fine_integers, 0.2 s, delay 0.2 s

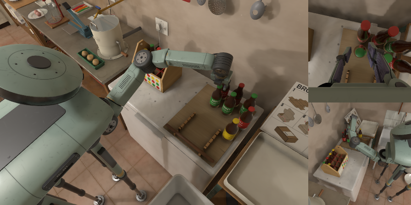R 736 -382 201, 42 2 -91, 5 -100 0, 46. Base. Camera 42 -525 945, 44 40 -81, 58 -81 -8
73603,-38249,20138,-30522,-694,-6781,4584,0,0,0

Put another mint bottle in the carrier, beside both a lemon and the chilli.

73584,-38295,17883,-30529,-692,-6774,4582,2,-1,0
